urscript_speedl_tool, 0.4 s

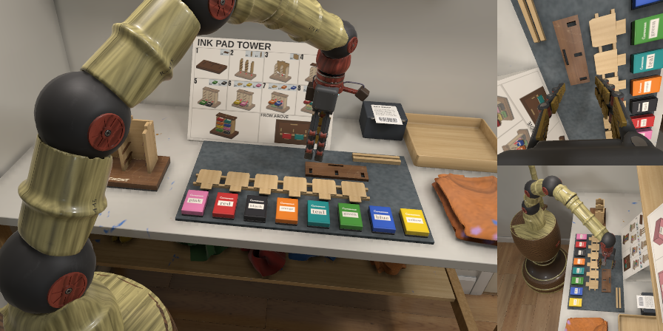R 188 569 897, -4 100 4, -27 2 -96, 66. Base. Camera 662, 1 58 82, 100 -3 0

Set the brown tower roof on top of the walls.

speedl(in_tool([0.130, -0.027, 0.072, -0.08, 0.06, -0.36]), a=5)
rq_move(128)
set_base([0.000, 0.000, 0.000])
